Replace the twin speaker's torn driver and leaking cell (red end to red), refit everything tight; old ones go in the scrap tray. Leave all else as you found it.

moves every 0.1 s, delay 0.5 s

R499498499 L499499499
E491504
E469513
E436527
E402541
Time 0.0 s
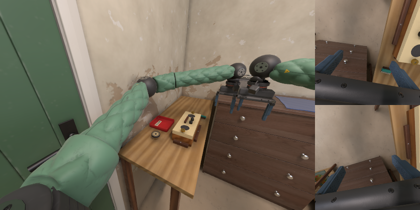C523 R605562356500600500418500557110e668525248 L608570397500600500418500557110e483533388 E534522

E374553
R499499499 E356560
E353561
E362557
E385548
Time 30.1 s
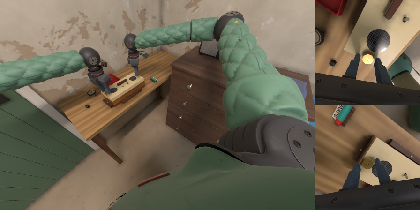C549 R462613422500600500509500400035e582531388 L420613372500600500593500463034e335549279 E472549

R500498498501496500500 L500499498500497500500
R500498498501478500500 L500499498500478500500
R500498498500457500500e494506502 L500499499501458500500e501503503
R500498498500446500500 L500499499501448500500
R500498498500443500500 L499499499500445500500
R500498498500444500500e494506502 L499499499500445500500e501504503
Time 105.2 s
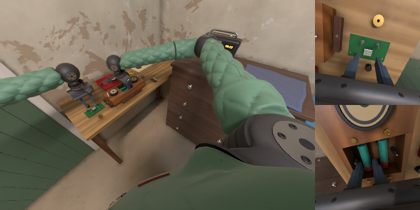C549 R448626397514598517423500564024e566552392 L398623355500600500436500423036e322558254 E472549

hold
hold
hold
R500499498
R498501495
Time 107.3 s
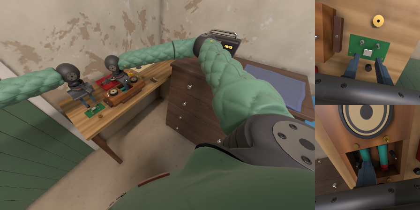C549 R446626396513598516423500564000e563552394 L397623356500600500436500423036e321559255 E472549

R498488538497471502500
R496496543497468502500
R496500543496468501500
R497503542496468500500e492507501
R497504540496468500500e489505501
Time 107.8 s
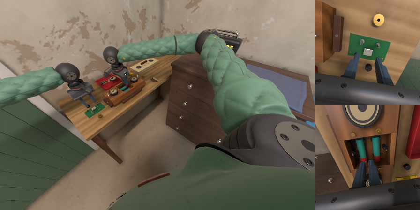C549 R446616400510598516416500554019e567547392 L398622355500600500436500423036e322558254 E472549

R498506540496467500500
R498507540497468499500
R497509540497469499500
R497512540497468499500
R499514538497470498500
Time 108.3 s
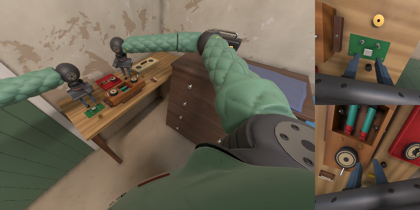C549 R444614422501599511400501502026e568548392 L398623355500600500436500423036e322558254 E472549

R499514534498473498500
R499514524499480498500
R500511514500487499500
R501506506
hold
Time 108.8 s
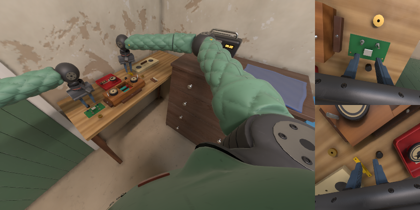C549 R443619443498600503415500447026e561551393 L398622355500600500436500423036e322558254 E472549

R500499499500500500500
hold
hold
R500507499
R501515499
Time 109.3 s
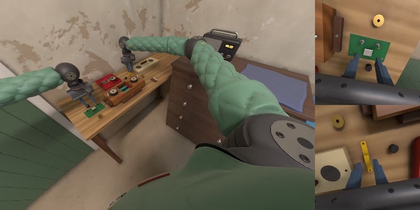C549 R443626455500600500436500423026e553555393 L398622355500600500436500423036e322558254 E472549

R501518499
R501515499
R501509499
hold
hold
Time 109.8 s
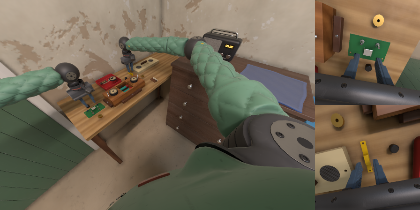C549 R442627455500600500436500423026e553555393 L398622355500600500436500423036e322558254 E472549

R500498498500500500474
hold
hold
hold
R501498499
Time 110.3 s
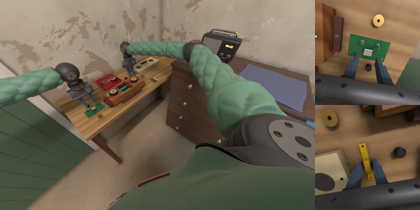C549 R443634455500600500436500423026e552559393 L398622355500600500436500423036e322558254 E472549

R501492499
R501485498
R501473494
R500465487
R500461476
R500464464e506485501
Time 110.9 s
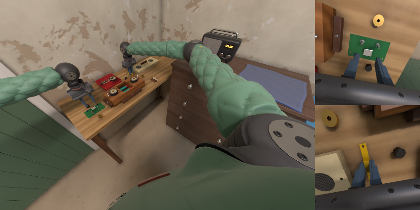C549 R443634455500600500436500423011e552559393 L398622355500600500436500423036e322558254 E472549

R500470455
R499478449
R500487446
R500492445
R500498446
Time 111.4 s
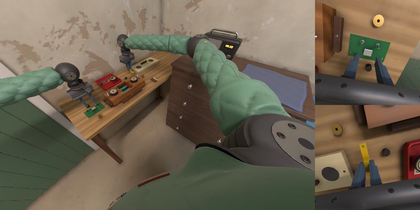C549 R443619448500600500436500423011e556553393 L398622355500600500436500423036e322558254 E472549

R500502445
R499506447e500503500
R500508452
R500510463
R500509478
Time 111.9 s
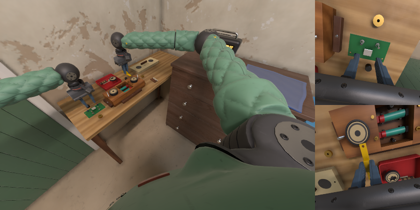C549 R442611422500600500436500423011e565547392 L398622355500600500436500423036e322558254 E472549

R500506490
hold
R501499499
hold
hold
